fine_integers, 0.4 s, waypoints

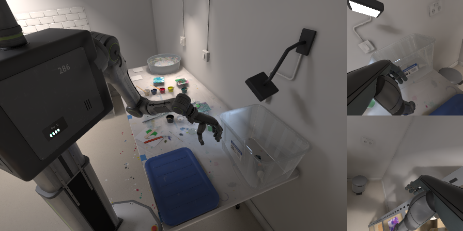R 448 -408 684, 0 0 -100, 100 0 0, 114, tips 18 -13 147, 25 124 148, 5 125 149, -15 125 145, -33 123 122. L 465 407 211, 17 -15 -97, -79 -62 -4, 61, tips 18 -16 148, 25 -95 149, 5 -95 149, -15 -96 145, -33 -98 130. Camera 624 -282 903, -36 71 -60, 91 41 -7
44844,-40845,68391,-22208,-22190,33,11420,1775,-1266,14698,2509,12408,14843,470,12465,14913,-1493,12508,14473,-3319,12299,12235,46487,40669,21146,27516,-13468,3349,6138,1795,-1591,14819,2496,-9503,14941,497,-9515,14908,-1507,-9577,14507,-3305,-9802,12982

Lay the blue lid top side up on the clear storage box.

44843,-40854,68374,-22212,-22194,21,11420,1773,-1263,14699,2510,12406,14843,469,12464,14914,-1494,12507,14473,-3338,12296,12239,49067,39163,11301,27960,-12207,3043,5561,1797,-2072,14807,2495,-9129,14918,474,-9368,14909,-1516,-9489,14504,-3303,-9618,12982
